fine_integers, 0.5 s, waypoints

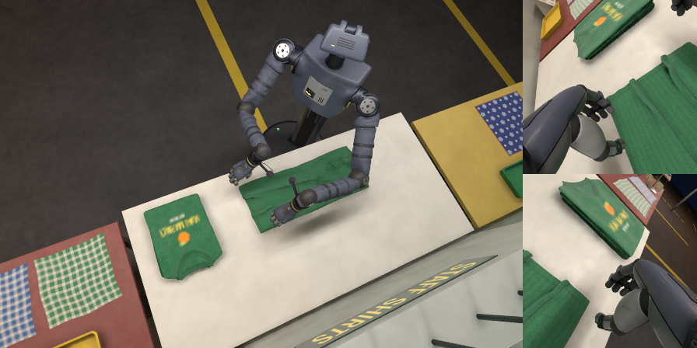R 603 -52 98, -2 1 -100, 93 -38 -2, 44, tips 15 17 124, 21 76 125, 4 76 126, -13 76 122, -28 79 109. L 626 196 106, -10 5 -99, -88 46 11, 44, tips 15 -17 125, 21 -76 125, 4 -76 125, -12 -77 122, -27 -78 110. Base. Camera 1067 207 1584, -34 -13 -93, -59 80 11
60260,-5159,9809,-25946,-17447,206,4408,1511,1711,12447,2078,7606,12538,438,7630,12560,-1257,7631,12195,-2784,7909,10911,62555,19616,10621,15966,-26307,-1486,4406,1530,-1720,12458,2136,-7646,12529,440,-7607,12490,-1249,-7658,12159,-2727,-7810,10965,0,0,0

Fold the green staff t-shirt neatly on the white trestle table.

61951,-2997,6014,-26794,-16143,161,4387,1495,1700,12458,2054,7684,12584,436,7624,12563,-1254,7649,12198,-2777,7916,10908,71665,15648,6930,13325,-28327,-218,4388,1506,-1669,12459,2128,-7652,12557,414,-7641,12493,-1201,-7708,12118,-2732,-7824,10964,1,0,1
